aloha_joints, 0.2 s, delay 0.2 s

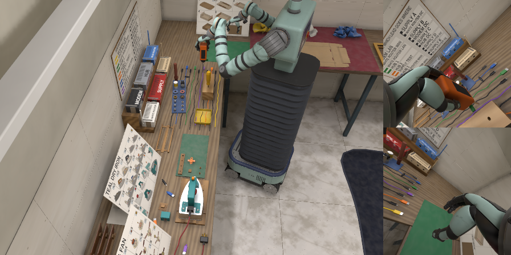R joints 12 30 -13 132 59 -120 73, 396 -229 271, 0 0 -100, 100 0 0, 52, tips 12 7 105, 20 71 106, 5 71 105. L joints 41 13 -35 103 60 -146 123, 477 78 289, -1 0 -100, -92 -40 1, 36, tips 12 -11 104, 20 -59 105, 6 -60 105. Torso joints 401. Base. Camera -260 1667 1487, 31 -60 -74, -89 -45 -1
[0.718, 0.219, -0.609, 1.806, 1.043, -2.549, 2.147, 0.45, 0.012, -0.011, 0.104, 0.020, -0.059, 0.105, 0.006, -0.060, 0.105, 0.210, 0.530, -0.230, 2.295, 1.035, -2.102, 1.275, 0.64, 0.012, 0.007, 0.105, 0.020, 0.071, 0.106, 0.005, 0.071, 0.105, 0.401, 0.000, 0.000, 0.000]

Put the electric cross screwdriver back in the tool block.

[0.706, 0.213, -0.617, 1.830, 1.064, -2.591, 2.183, 0.26, 0.015, -0.039, 0.098, 0.019, -0.046, 0.102, 0.005, -0.047, 0.100, 0.207, 0.532, -0.228, 2.295, 1.034, -2.096, 1.271, 0.64, 0.012, 0.007, 0.104, 0.020, 0.072, 0.105, 0.005, 0.072, 0.105, 0.401, 0.000, 0.000, 0.000]
